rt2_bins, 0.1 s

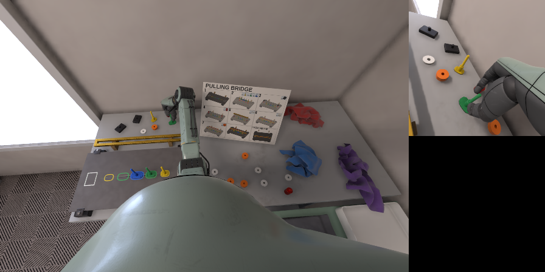R 741 68 62, -4 6 -100, 85 53 0, 14, tips 19 33 148, 21 80 149, 8 52 89, -13 49 79. Base. Head -10 58. Camera 98 -12 822, 53 -10 -84, -18 -98 0

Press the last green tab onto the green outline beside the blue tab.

0 128 128 120 128 128 128 233 128 129 128 128 127 129 128 128 128 128 128 128 128 128 128 128 128
